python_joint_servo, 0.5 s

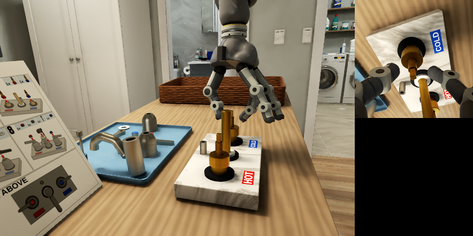R joints 0 17 -15 128 8 48 151, 468 -55 954, -2 16 -99, -97 25 6, 41, tips 0 -33 176, 30 104 172, 0 31 178, -30 103 172. Torso joints 778. Base. Camera 327 537 1117, 43 -86 -28, -90 -43 -5
arm.servo_j([0.006, 0.288, -0.264, 2.230, 0.139, 0.831, 2.636])
arm.gripper.move(0.041)
arm.move_thumb(0.000, -0.033, 0.176)
arm.move_index(0.030, 0.104, 0.172)
arm.move_middle(0.000, 0.031, 0.178)
arm.move_ring(-0.030, 0.103, 0.172)
torso.move(0.778)
base.move(0.000, 0.000, 0.000)

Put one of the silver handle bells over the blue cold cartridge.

arm.servo_j([-0.018, 0.217, -0.288, 2.209, 0.057, 0.934, 2.661])
arm.gripper.move(0.043)
arm.move_thumb(0.000, -0.034, 0.176)
arm.move_index(0.030, 0.124, 0.158)
arm.move_middle(0.000, 0.032, 0.178)
arm.move_ring(-0.030, 0.124, 0.158)
